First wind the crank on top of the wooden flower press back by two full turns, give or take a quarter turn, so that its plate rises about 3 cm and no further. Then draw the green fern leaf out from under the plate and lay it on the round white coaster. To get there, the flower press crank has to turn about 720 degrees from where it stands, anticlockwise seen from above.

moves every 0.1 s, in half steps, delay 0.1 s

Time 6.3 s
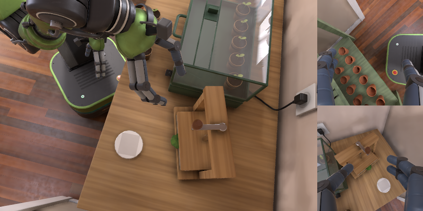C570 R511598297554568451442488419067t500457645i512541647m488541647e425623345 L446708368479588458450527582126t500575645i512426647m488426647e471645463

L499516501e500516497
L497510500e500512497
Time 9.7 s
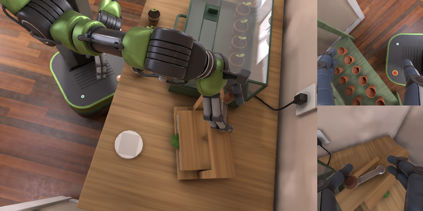C570 R549620290556566450442488419069t500456646i512541647m488541647e440613345 L447711368479588458450527582126t500575645i512426647m488426647e471648463

R386498481504500504500
R397498452
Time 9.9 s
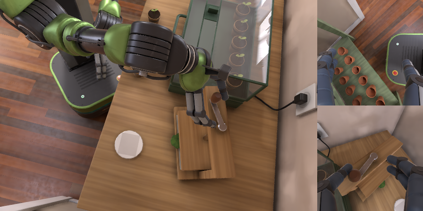C570 R539620292556567451442489419069t500455646i512541647m488541647e435619346 L446711368479588458450527582126t500575645i512426647m488426647e471648463

R413498428t500501500
R439498409t500502500
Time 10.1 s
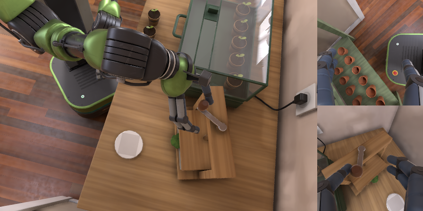C570 R530620287555568452442489419070t500455646i512541647m488541647e430623345 L446711368479588458450527582126t500575645i512426647m488426647e471648463

R466500397
R497500392499500499500t500503500
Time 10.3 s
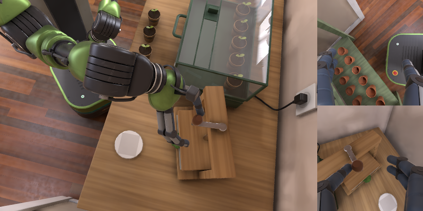C570 R525620279555568452442489419070t500455646i512541647m488541647e427623342 L446711368479588458450527582126t500575645i512426647m488426647e471648463

R526498396497500497500
R554498411495500494500
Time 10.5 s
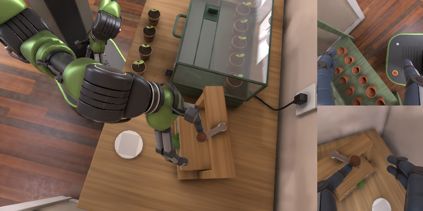C570 R524620271555568452442489419069t500455646i512541647m488541647e427619336 L446711368479588458450527582126t500575645i512426647m488426647e471648463

R577498430493500493500t500503500
R595498460490502490500
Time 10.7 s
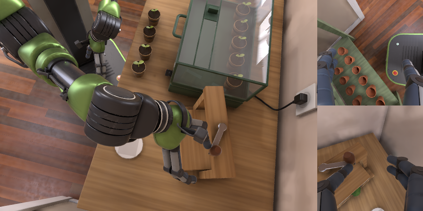C570 R530620260556566451442489419068t500457646i512541647m488541647e429613331 L446711368479588458450527582126t500575645i512426647m488426647e471648463

R604498490488502487500
R603498524488500487500
